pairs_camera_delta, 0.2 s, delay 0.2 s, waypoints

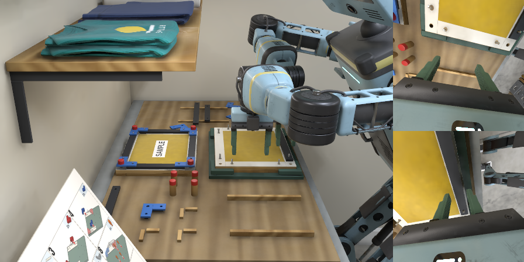R 282 34 1397, 2 93 36, 100 -1 -3, 37. L 152 54 1244, 0 92 38, 100 1 -3, 80. Base. Camera 655, -1 -92 -39

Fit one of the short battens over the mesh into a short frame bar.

R: position x=-46 y=-56 z=+59 | L: position x=+1 y=+0 z=+1 rotation rx=+0.6 ry=-0.5 rz=+0.2 | base forward=+0 left=+0 turn_left=+0.0
